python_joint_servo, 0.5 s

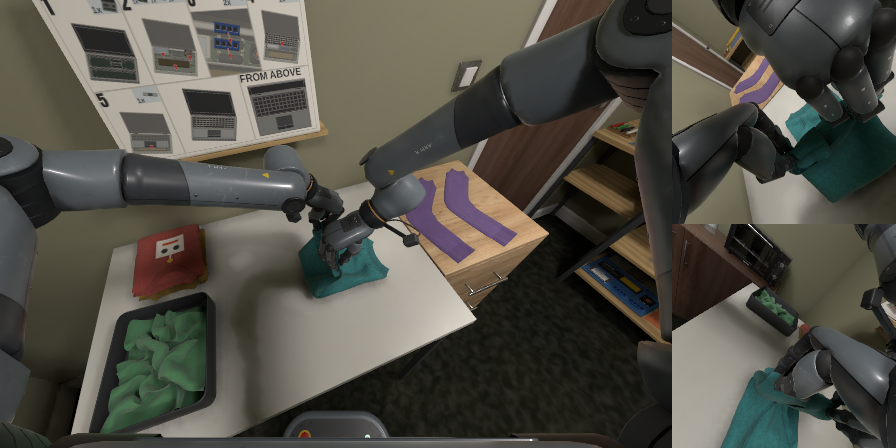R joints 121 36 -136 99 -151 -37 -118, 448 -1 141, -3 15 -99, -25 96 15, 2, tips 16 36 124, 24 53 125, 6 54 126, -13 49 121. L joints 84 54 -94 108 81 -38 -1, 565 31 137, 9 17 -98, -30 94 13, 1, tips 16 -31 123, 24 -48 124, 6 -48 125, -13 -48 121. Torso joints 737. Base. Head 0 49. Camera 128 0 640, 66 0 -75, 0 -100 0
right.servo_j([2.105, 0.632, -2.378, 1.723, -2.639, -0.647, -2.064])
right.gripper.move(0.002)
right.move_thumb(0.016, 0.036, 0.124)
right.move_index(0.024, 0.053, 0.125)
right.move_middle(0.006, 0.054, 0.126)
right.move_ring(-0.013, 0.049, 0.121)
left.servo_j([1.469, 0.948, -1.649, 1.883, 1.411, -0.665, -0.009])
left.gripper.move(0.001)
left.move_thumb(0.016, -0.031, 0.123)
left.move_index(0.024, -0.048, 0.124)
left.move_middle(0.006, -0.048, 0.125)
left.move_ring(-0.013, -0.048, 0.121)
torso.move(0.737)
base.move(0.000, 0.000, 0.000)
head.move(0.000, 0.849)

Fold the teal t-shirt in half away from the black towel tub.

right.servo_j([1.942, 0.693, -2.392, 1.625, -2.691, -0.722, -2.169])
right.gripper.move(0.000)
right.move_thumb(0.022, 0.074, 0.105)
right.move_index(0.022, 0.032, 0.115)
right.move_middle(0.006, 0.040, 0.118)
right.move_ring(-0.013, 0.047, 0.121)
left.servo_j([1.432, 0.723, -1.638, 1.648, 1.481, -0.699, -0.053])
left.gripper.move(0.000)
left.move_thumb(0.021, -0.065, 0.108)
left.move_index(0.021, -0.027, 0.114)
left.move_middle(0.006, -0.037, 0.119)
left.move_ring(-0.012, -0.048, 0.121)
